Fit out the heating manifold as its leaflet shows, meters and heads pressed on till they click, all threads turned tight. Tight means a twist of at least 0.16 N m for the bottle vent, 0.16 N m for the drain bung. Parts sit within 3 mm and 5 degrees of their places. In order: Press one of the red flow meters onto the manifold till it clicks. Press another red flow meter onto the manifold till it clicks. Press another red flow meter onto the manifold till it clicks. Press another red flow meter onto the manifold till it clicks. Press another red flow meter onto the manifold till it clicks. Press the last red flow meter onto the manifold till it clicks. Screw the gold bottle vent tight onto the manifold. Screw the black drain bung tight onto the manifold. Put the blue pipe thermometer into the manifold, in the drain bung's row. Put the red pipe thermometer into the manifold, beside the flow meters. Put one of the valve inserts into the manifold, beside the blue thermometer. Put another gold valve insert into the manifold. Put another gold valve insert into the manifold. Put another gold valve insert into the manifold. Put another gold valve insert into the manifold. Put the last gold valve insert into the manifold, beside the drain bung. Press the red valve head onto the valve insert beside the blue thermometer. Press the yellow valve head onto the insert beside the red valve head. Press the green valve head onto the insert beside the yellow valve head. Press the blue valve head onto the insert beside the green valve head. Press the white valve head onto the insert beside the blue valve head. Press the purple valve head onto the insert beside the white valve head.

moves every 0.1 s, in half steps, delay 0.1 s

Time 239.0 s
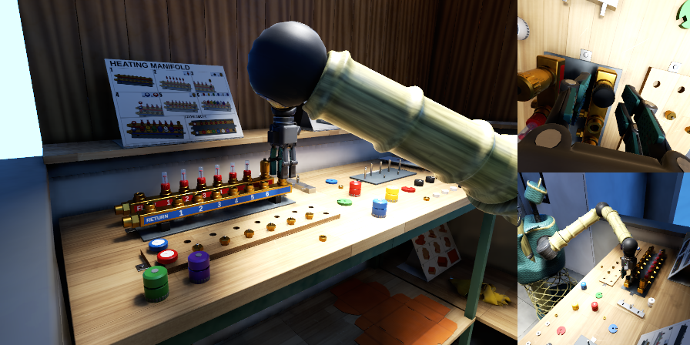C514 R519556487500600500562500421050e513487367

R502498499500396500500
R499498498500394500500e528452504
R499498498500394500500
R499498498500394500500e533448509
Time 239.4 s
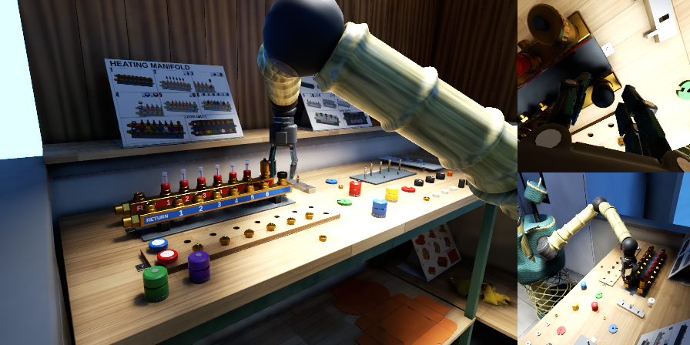C514 R519556487500600500599500488050e518476369

R502498499500394500500
R502500499500394500500e539446515
R500498500500396500500
R499498498500396500500e544446520
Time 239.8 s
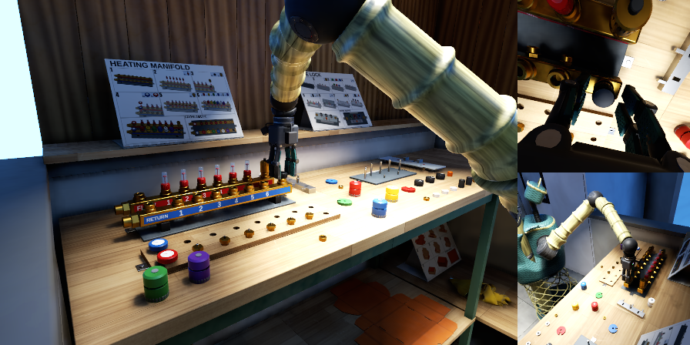C514 R519556487500600500577500563050e526464372

R501498497500394500500e548446523
R502500499500394500500e553446527
R500498500500394500500e556446532
R500498500500394500500
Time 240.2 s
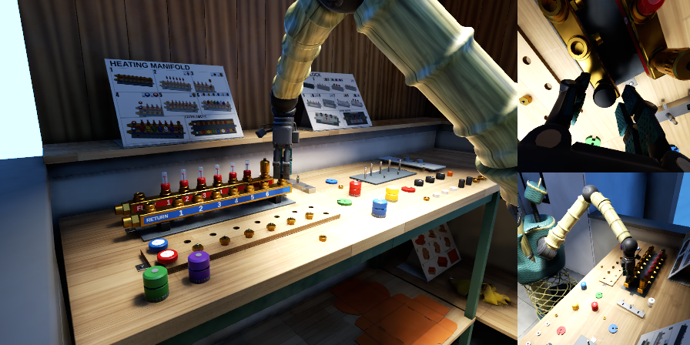C514 R519557487500600500509500600050e537452378

R499498498498396501500e564448539
R501498497498396501500
R499498498500402500500e564458542
R500498500500438500500
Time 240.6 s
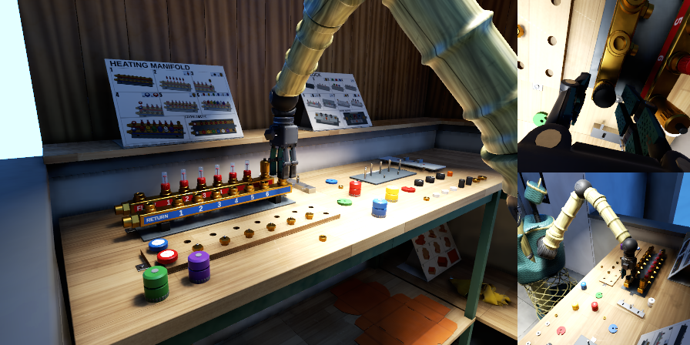C514 R519556487500600500435500576050e551441387

hold
R499500498501498502500
hold
hold
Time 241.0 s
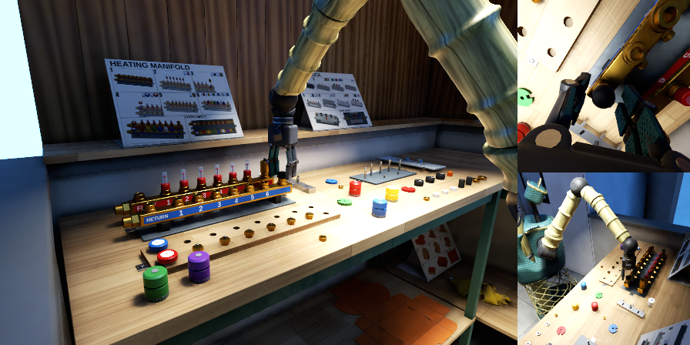C514 R519557487500600500417500555050e556437390

hold
hold
R500498500500500500460
R502498499500500500460
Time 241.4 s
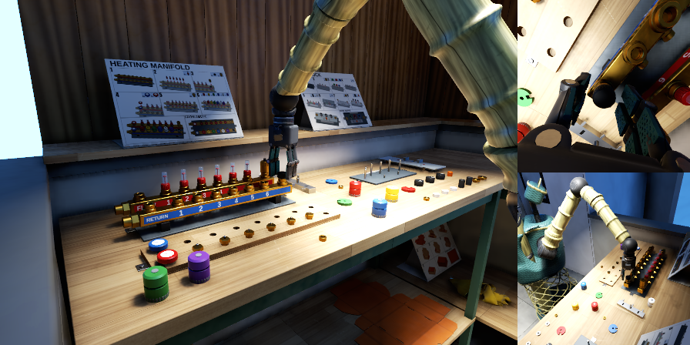C514 R519556487500600500417500556050e556437390

R501500497500500500460
R501500497499500498471
hold
hold
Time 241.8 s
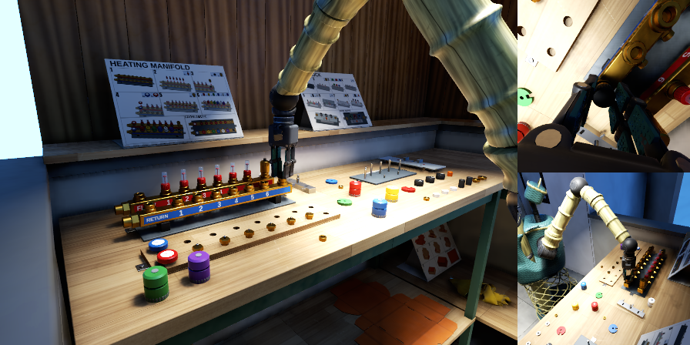C514 R519556487500600500417500555029e556437390

R501500497500524500500e479512487
R502500499500566500500
R501500497499596498500e433546456
R501500497500606500500
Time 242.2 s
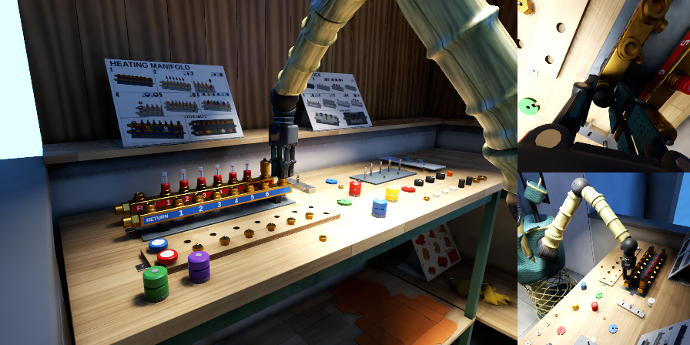C514 R519556487500600500431500573029e552440387

R501500497502608499500e428558456
R502500499501606497500e430562460
R502500499501606497500e436562466
R502500499499608498500e440562468
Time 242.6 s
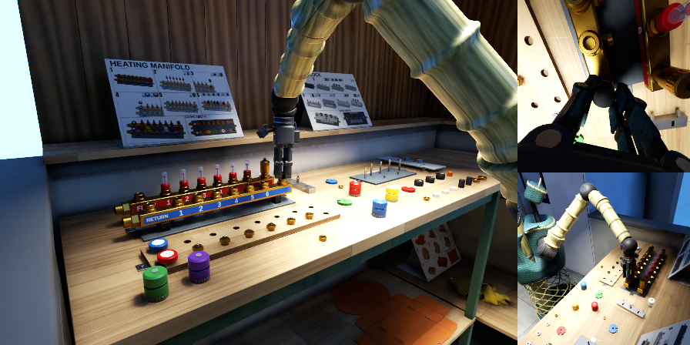C514 R519556487499600500503500600029e538451378

R502500499499608498500
R502500499501608497500e449562476
R502500499502608499500e452564477
R502500499500606500500e455564482
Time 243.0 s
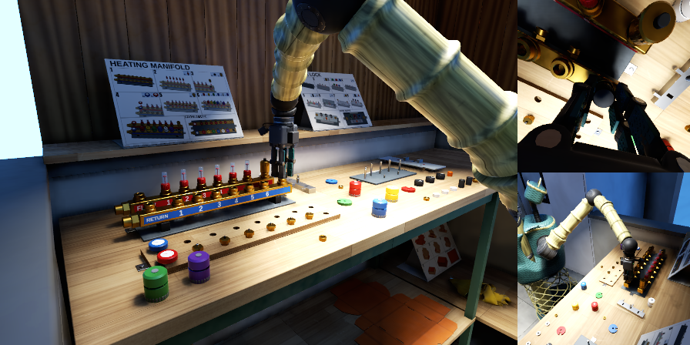C514 R519556487500600500574500567029e527463372

R502500499499606498500
R502500499501606497500e463558489
R502500499502608499500e465558488
R502500499502608499500e467560491
